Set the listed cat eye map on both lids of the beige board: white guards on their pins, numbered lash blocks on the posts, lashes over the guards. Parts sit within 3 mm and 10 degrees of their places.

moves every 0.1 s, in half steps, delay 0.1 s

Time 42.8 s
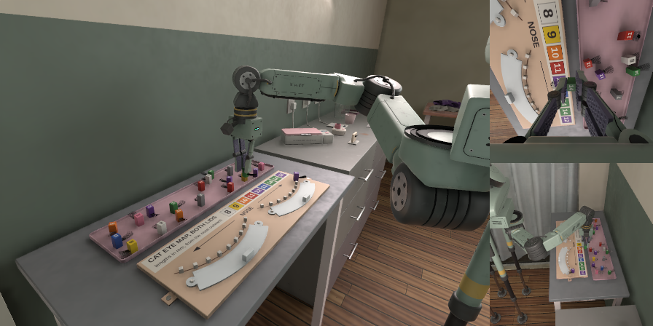C522 R508575433499600500420499560014e601527434

R626500534500454497500
R625502532500454497500e612516460
R607508526499460498500e597500454
R586516523499468498500e578504459
R554526515499480498500
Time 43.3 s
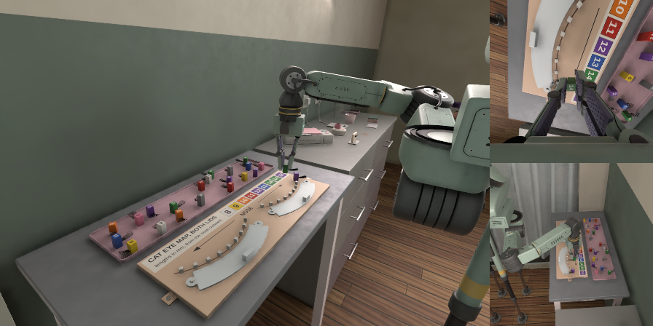C522 R538576441499600500403499526014e628531425

R530530509499488498500
R513528503
R503522500
R498512501
R498504501
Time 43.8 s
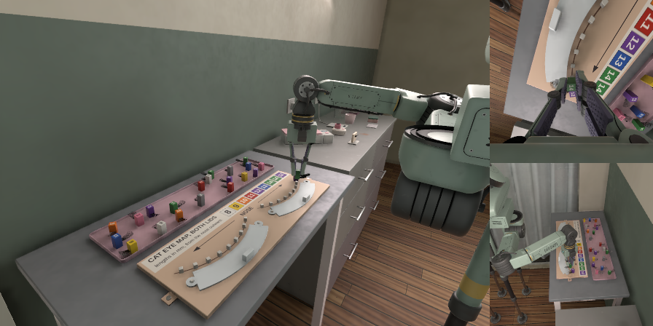C522 R544583442500600499402500518014e631535424

R500500500
hold
hold
R500504500
R500508500
R500512500
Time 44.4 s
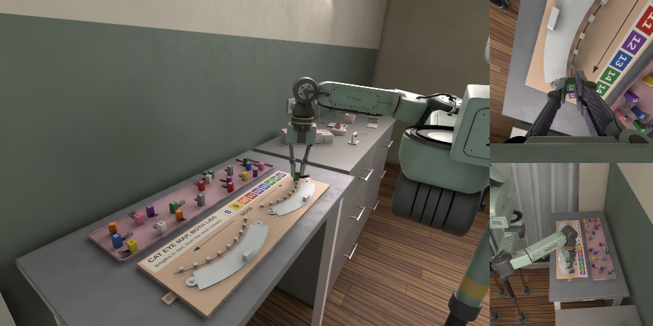C522 R544584442500600499402500518014e631535424

R500512500
R500512500
R500512500
R500512500
R500512500
